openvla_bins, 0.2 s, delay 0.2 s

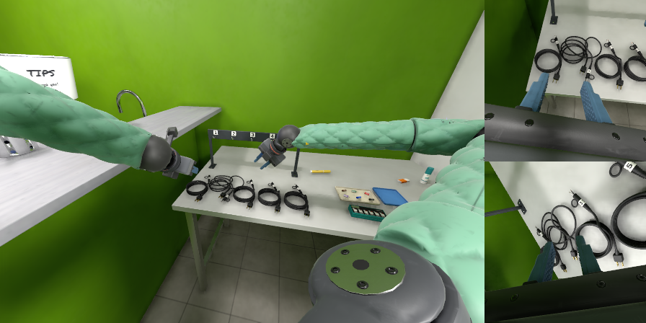R 82 9 800, -45 49 75, 64 76 -11, 33. L -192 24 607, 10 21 97, 96 25 -15, 49. Camera 541, 0 -89 -45

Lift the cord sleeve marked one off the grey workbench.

128 128 128 128 128 128 76 145 144 157 124 141 128 81
